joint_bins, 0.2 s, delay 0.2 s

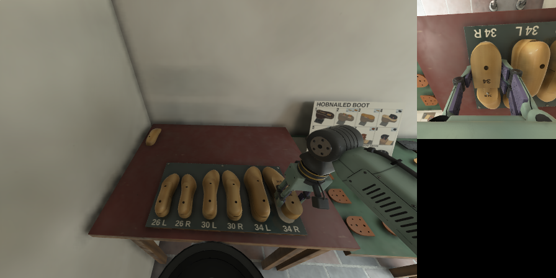R joints 112 98 -73 130 107 -98 24, 471 -248 905, 0 0 -100, 6 100 0, 51. Torso joints 613. Base. Camera 240 3 1352, 76 3 -65, 4 -100 0

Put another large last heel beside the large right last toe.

129 127 121 130 123 133 127 89 127 128 128 128
